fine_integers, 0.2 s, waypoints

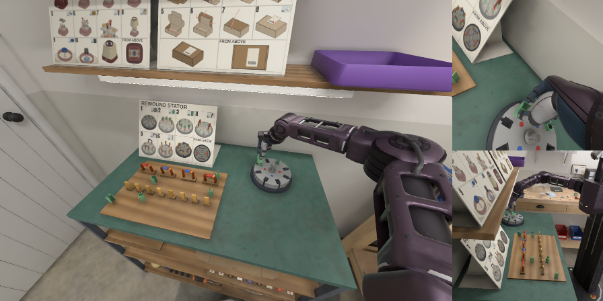R 606 -222 984, -17 17 -97, 99 0 -17, 5, tips 12 26 105, 13 51 105, 6 37 56, -8 35 50, -18 34 45. Base. Head -7 39. Camera 136 -14 1417, 77 -10 -63, -13 -99 0
60595,-22170,98439,-20644,-20319,-19,548,1236,2598,10452,1295,5147,10502,586,3666,5632,-849,3527,4956,-1793,3356,4527,0,0,0,-1274,6867

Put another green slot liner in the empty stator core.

59521,-32024,98459,-20211,-19854,883,0,1353,3164,10246,1407,4611,10332,579,3662,5715,-864,3544,4933,-1755,3372,4619,-46,-60,3,-1245,6887
